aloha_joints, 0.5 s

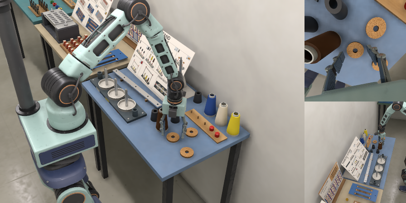R joints -10 52 -14 110 30 22 -75, 479 -18 35, 0 0 -100, 74 -67 0, 76. Torso joints 437. Base. Camera -187 -1024 1151, 38 69 -62, 87 -49 0
[-0.170, 0.903, -0.248, 1.917, 0.522, 0.386, -1.316, 0.55, 0.437, 0.000, 0.000, 0.000]

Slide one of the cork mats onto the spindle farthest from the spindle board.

[-0.168, 0.924, -0.245, 1.910, 0.546, 0.372, -1.341, 0.55, 0.437, 0.000, 0.000, 0.000]
